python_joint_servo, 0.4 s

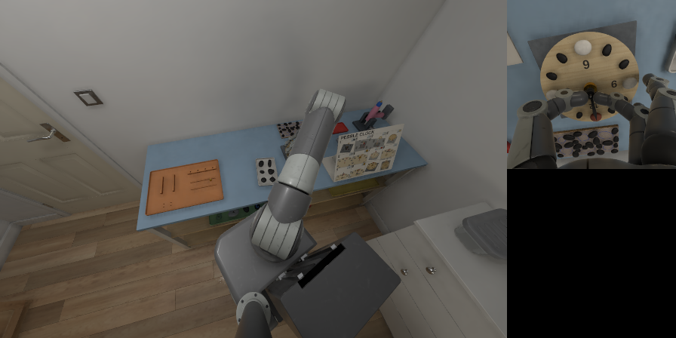R joints 60 65 6 71 -19 53 -124, 435 -553 72, 2 2 -100, 55 83 3, 7, tips 0 -18 157, 30 95 176, 0 13 160, -30 94 176. Torso joints 883. Base. Head -34 57. Camera -2 118 939, 46 -31 -83, -56 -83 0
arm.servo_j([1.051, 1.129, 0.109, 1.236, -0.339, 0.923, -2.168])
arm.gripper.move(0.007)
arm.move_thumb(0.000, -0.018, 0.157)
arm.move_index(0.030, 0.095, 0.176)
arm.move_middle(0.000, 0.013, 0.160)
arm.move_ring(-0.030, 0.094, 0.176)
torso.move(0.883)
base.move(0.000, 0.000, 0.000)
head.move(-0.592, 0.988)

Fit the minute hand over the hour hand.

arm.servo_j([1.052, 1.126, 0.110, 1.236, -0.340, 0.929, -2.172])
arm.gripper.move(0.011)
arm.move_thumb(0.000, -0.020, 0.158)
arm.move_index(0.030, 0.096, 0.175)
arm.move_middle(0.000, 0.015, 0.161)
head.move(-0.590, 0.987)
